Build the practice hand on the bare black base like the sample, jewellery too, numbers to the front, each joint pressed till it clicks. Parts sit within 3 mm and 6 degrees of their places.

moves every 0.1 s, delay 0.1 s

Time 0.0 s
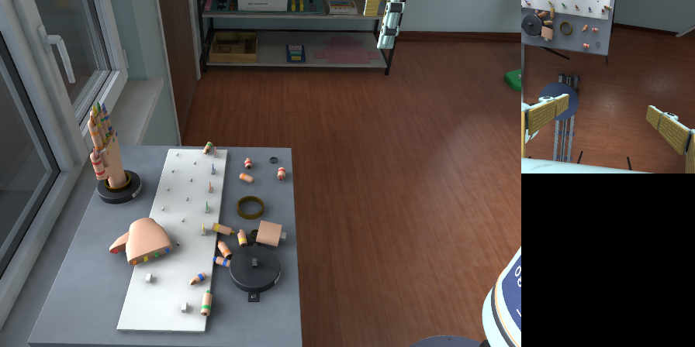C543 R573604493500600500503500600176e607432422

hold
R500498500
R500492500e500492500
R500484500e500483501
R500477500e500477500
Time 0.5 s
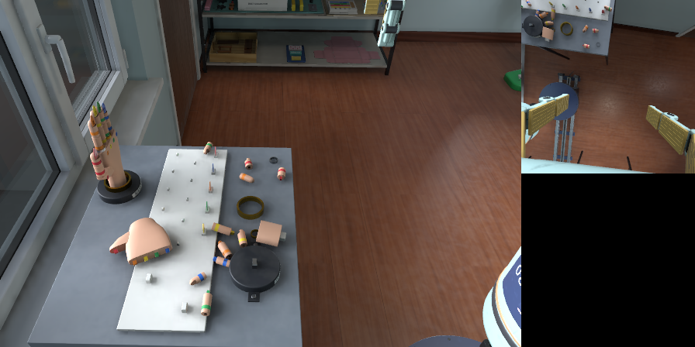C543 R573601493500600500503500600176e607431421

R500473500e501476497
R500473500e502477497
R500477500e501479499
R500481500e500480501
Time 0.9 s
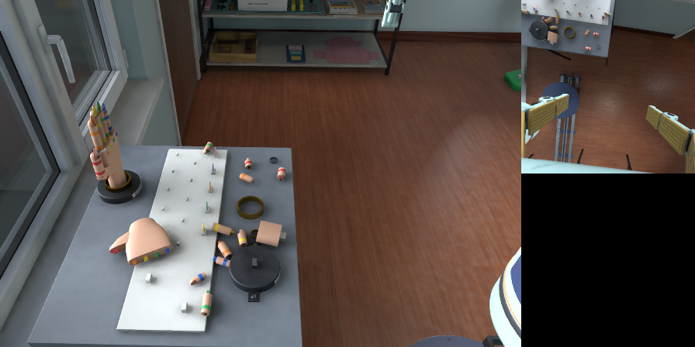C543 R573590493500600500503500600176e608421420

R500481500e499480501
R500479500e500479501
R500480500e500479501
R500482500e499480502
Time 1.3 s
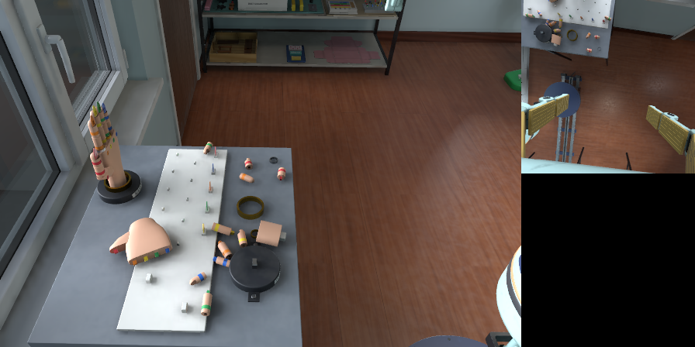C543 R573581493500600500503500600176e608412420

R500487500e498483504
hold
hold
hold
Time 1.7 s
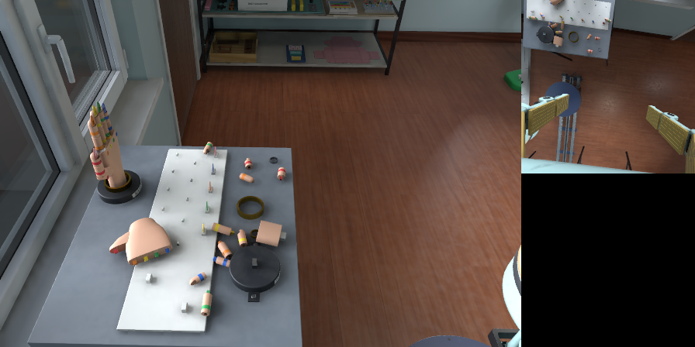C543 R573577493500600500503500600176e607405422

hold
hold
B499500500
B491500500
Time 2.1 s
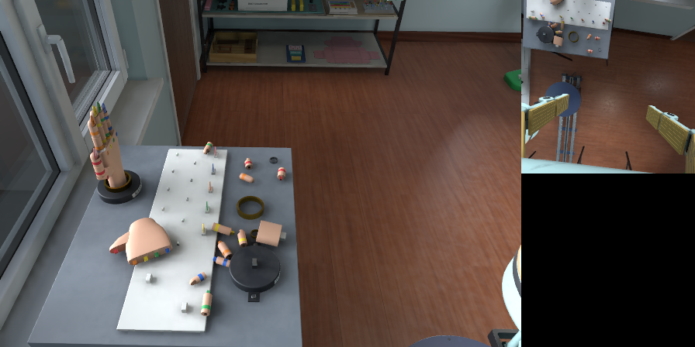C543 R573577493500600500503500600176e607406422

B477500500
B462500500
B451500499
B446500499
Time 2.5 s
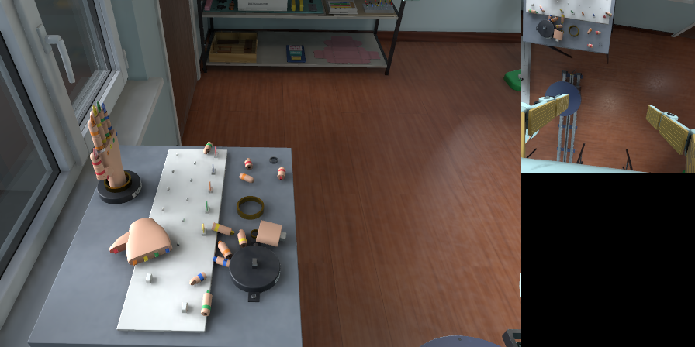C543 R584577493501600500503500600176e615406421

B447500500
B454500500
B465500500
B479500500
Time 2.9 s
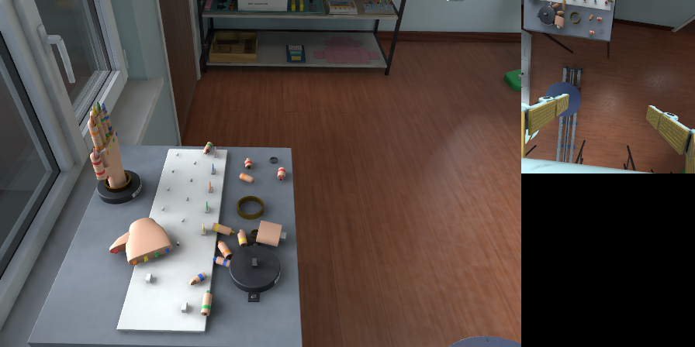C543 R606577492500600500503500600176e638405421

R499500500
hold
hold
hold
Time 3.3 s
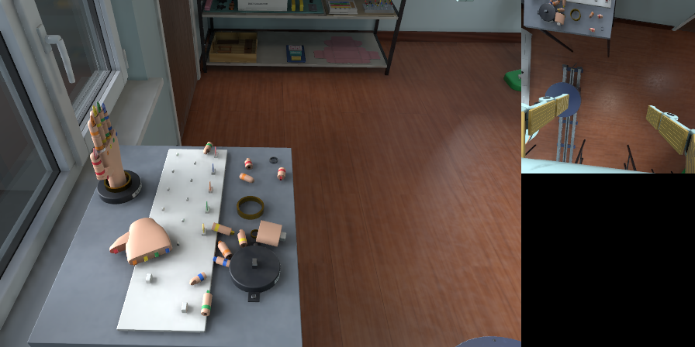C543 R609577492500600500503500600176e644405420

hold
hold
R497501499501497498460
R492504496502493496460
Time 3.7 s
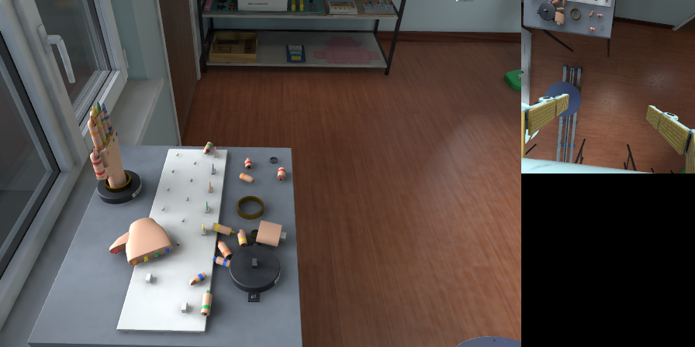C543 R609577492500600500503500600176e643405420

R481513491503488493460
R472523488504485491460
R464532485503482490460
R461537482503481490460
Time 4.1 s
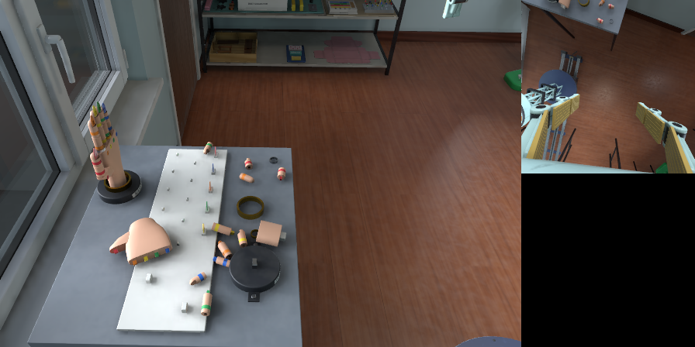C543 R600584489510599505484497599130e634408420

R460539481503481491460
R459539480503482492460
R459539482502482493460
R460540482502482494460
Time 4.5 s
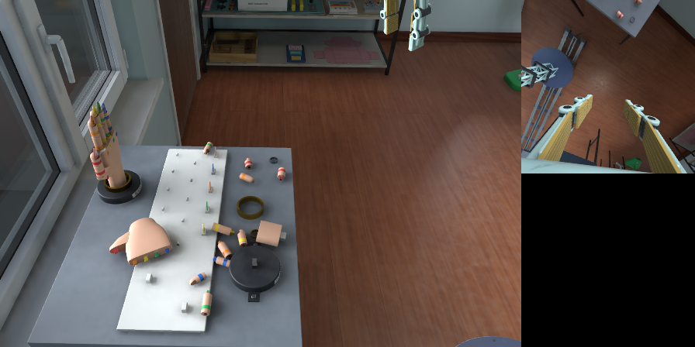C543 R583600481522597513457498590072e611419422

R460541482503483495464
R460540481503483496500
R460540482503483497500
R461540482502484498500
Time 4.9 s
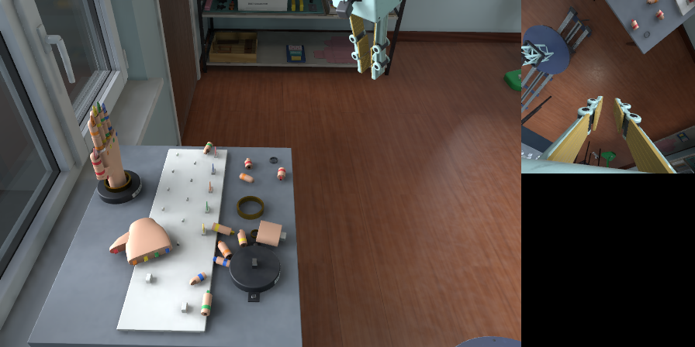C543 R565618473527594522436501576029e589433420

R461541482502484498500
R461541483503484499500
R461541483503484499500
R461540482502484500500
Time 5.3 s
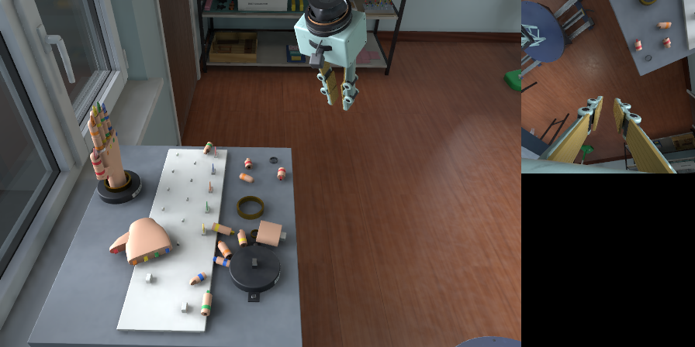C543 R549635466526591531420502560029e569448415

R460541483502484501500
R461541483502484501500
R462541484502484501500
R462540485502485502500
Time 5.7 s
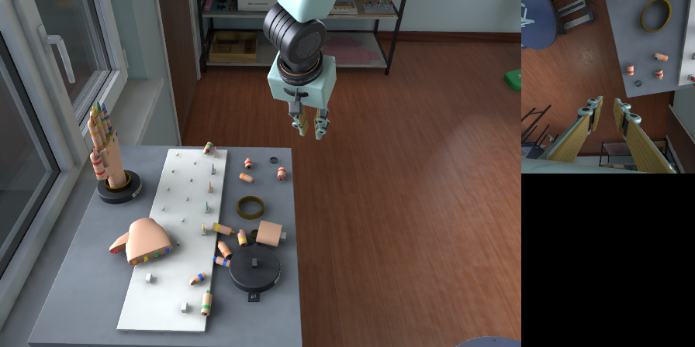C543 R532653459520590539408503540029e553464409

R467536487502487503500
R473531489501488503500
R481522493500490503500
R488515497500493502500
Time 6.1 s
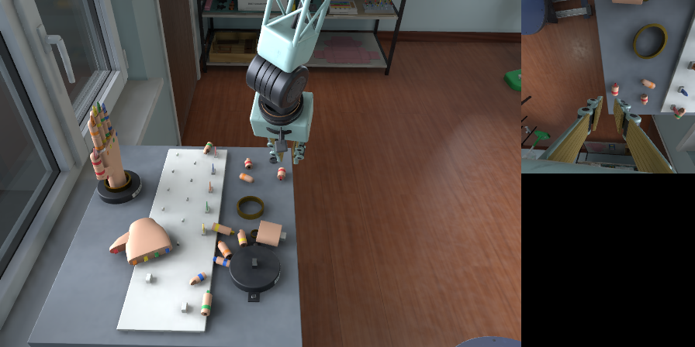C543 R519668453512589544403502522029e542479402

R493509499500495502500
R496505500500497502500
R499502500
R500500500500499501500
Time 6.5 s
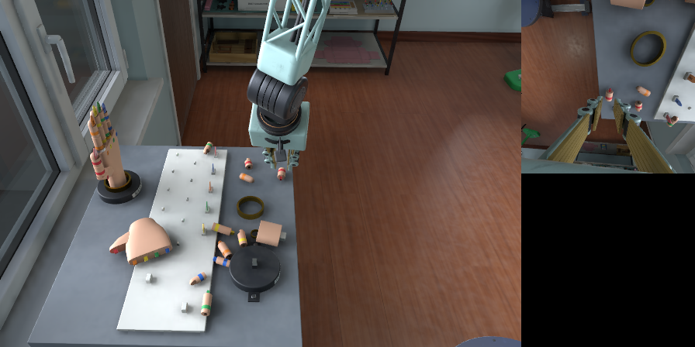C543 R516672452508589545401501516029e540483402

R500500500
R500500501
hold
hold
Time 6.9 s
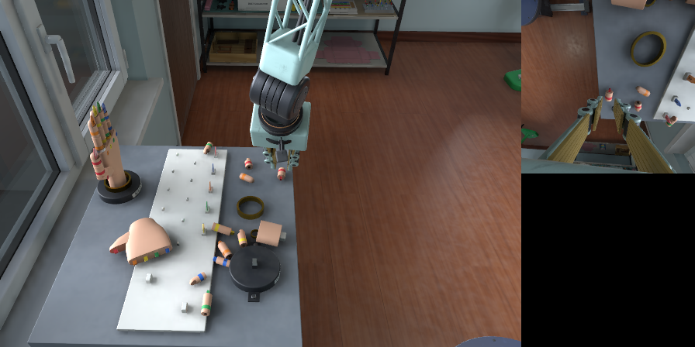C543 R516672452507589545401500516029e540483402

hold
R499500501
hold
R500500500
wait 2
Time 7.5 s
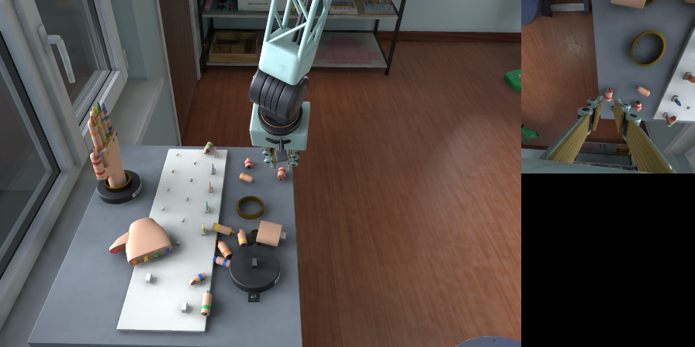C543 R516672453507589545401500516029e540483402

R500505501502500499500
R500511502505500499500
R500516502508499499500
R500517503509499499500
